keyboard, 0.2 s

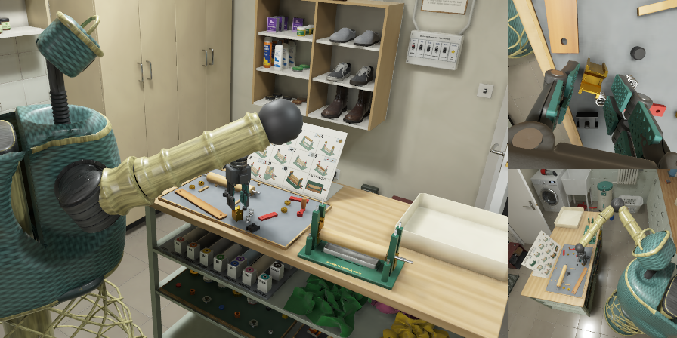R -28 824 1516, 1 100 -1, 89 0 46, 43. Base. Camera 908, 2 41 91, 100 -4 0

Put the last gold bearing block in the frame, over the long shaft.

> f17
